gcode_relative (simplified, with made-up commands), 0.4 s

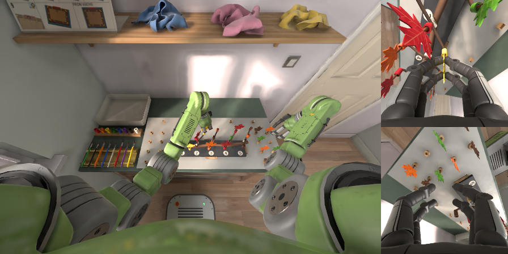R 488 -505 1024, 13 17 -98, -81 59 0, 34, tips 19 -25 146, 18 25 147, -18 25 146, -18 -25 146. L 514 -93 1023, 9 -21 -97, 93 38 0, 0, tips 19 5 146, 18 -8 146, -18 -6 147, -18 7 147. Base. Head 0 57. Camera 105 -3 1664, 54 0 -84, 0 -100 0

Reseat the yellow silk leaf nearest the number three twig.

T1 G91 G1 X0.0 Y-0.3 Z-0.1 A0.0 B0.0 C0.0 S33.8
T2 G91 G1 X0.3 Y-2.9 Z-3.2 A2.2 B1.0 C0.1 S0.0
